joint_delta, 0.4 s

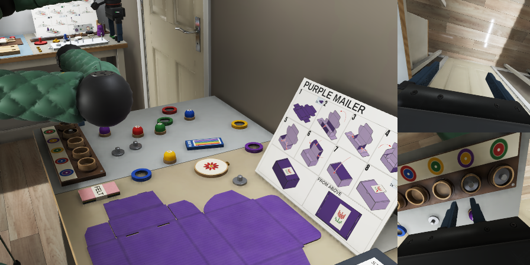R joints 92 42 -96 133 -92 86 -88, 530 -73 80, 0 0 -100, 0 100 0, 29. L joints 99 58 -89 95 95 -98 37, 810 416 232, 0 0 -100, 0 100 0, 110. Torso joints 550. Base. Camera 321 -1417 647, 39 81 -43, 90 -44 -1

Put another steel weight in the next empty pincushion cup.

R510560495430512498370500 L500500500499500500499500 B500500500
